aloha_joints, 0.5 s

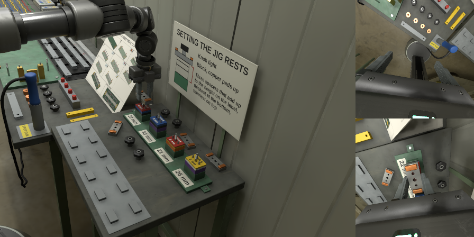R joints 96 22 -118 56 -71 19 56, 656 -310 110, 0 0 -100, 94 -34 0, 32. L joints 126 28 -88 136 -78 36 -157, 352 159 349, 0 0 -100, 0 -100 0, 110. Torso joints 788. Base. Camera -126 -1008 683, 70 48 -53, 61 -79 10
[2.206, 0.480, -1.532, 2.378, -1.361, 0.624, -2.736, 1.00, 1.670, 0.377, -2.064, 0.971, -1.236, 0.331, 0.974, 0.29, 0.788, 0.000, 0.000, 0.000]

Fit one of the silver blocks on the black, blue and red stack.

[2.206, 0.482, -1.532, 2.379, -1.361, 0.624, -2.735, 1.00, 1.667, 0.376, -2.062, 0.973, -1.234, 0.327, 0.977, 0.18, 0.788, 0.000, 0.000, 0.000]
